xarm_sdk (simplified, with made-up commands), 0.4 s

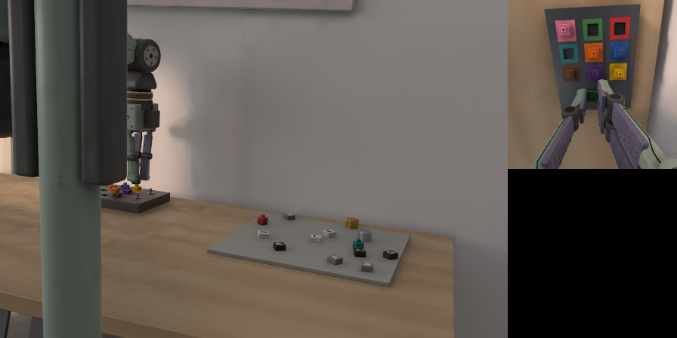R 806 214 793, 0 0 -100, 100 -9 0, 14. Base. Camera -241 -390 1027, 94 30 -18, 32 -95 6
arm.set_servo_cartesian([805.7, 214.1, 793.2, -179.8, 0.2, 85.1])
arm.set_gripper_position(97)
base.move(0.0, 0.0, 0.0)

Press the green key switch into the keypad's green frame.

arm.set_servo_cartesian([813.2, 294.3, 777.7, -179.8, -0.1, 87.6])
arm.set_gripper_position(0)
base.move(0.1, 0.0, 0.0)
